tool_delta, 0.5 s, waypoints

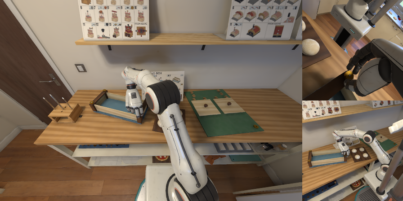R -93 601 489, 0 100 0, 25 0 -97, 26, tips 21 43 177, 34 91 178, 9 89 177, -14 61 79, -31 60 72. Base. Head 0 44. Camera 1615, 0 70 72, 100 0 0

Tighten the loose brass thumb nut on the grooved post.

R498501497499500375505t500498499i500501500m500503501r500497511l501497509 B500500500
